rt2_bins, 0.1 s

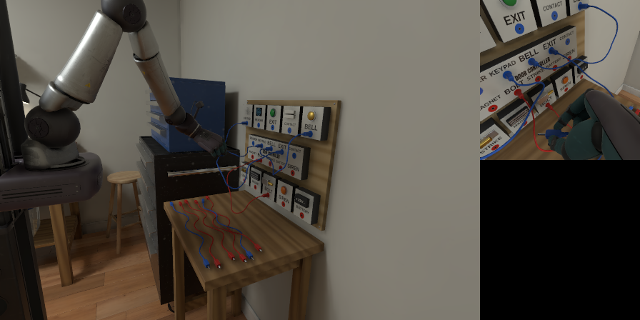R 581 85 263, 56 39 -73, 50 -86 -8, 1, tips 16 35 124, 16 57 126, 7 45 63, -10 43 56, -22 42 51. Base. Camera 200 -785 456, 46 86 -23, 89 -46 4

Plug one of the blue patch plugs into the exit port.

0 136 122 139 129 129 114 255 128 128 128 128 128 128 128 128 128 128 128 128 128 128 128 128 128 128
